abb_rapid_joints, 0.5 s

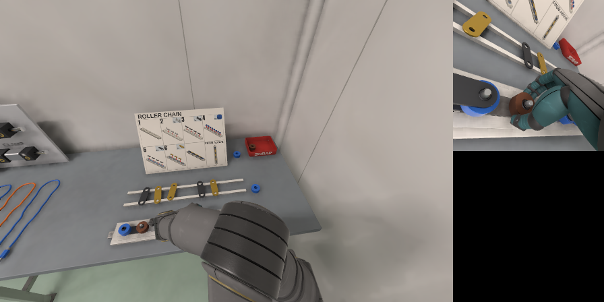R joints -85 20 -28 126 -43 44 121, 329 235 36, 0 0 -100, 87 -50 0, 37, tips 13 14 105, 17 63 105, 3 64 105. Torso joints 552. Base. Head -8 43. Camera 21 148 670, 72 -10 -68, -14 -99 0
MoveAbsJ [-84.7,19.6,-28.1,125.8,-42.7,43.7,121.5], vmax, fine, tool0;
g_MoveTo 37.2;
Set_thumb [12.7,13.7,104.5];
Set_index [17.4,63.5,105.5];
Set_middle [3.4,63.5,105.3];
Set_torso [552.5];
Set_base [0.0,0.0,0.0];
Set_head [-7.9,43.1];

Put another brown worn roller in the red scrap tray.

g_MoveTo 18.9;
Set_thumb [13.6,27.1,102.6];
Set_index [17.4,54.5,104.5];
Set_middle [3.4,59.3,104.6];
Set_base [0.1,-0.2,0.0];
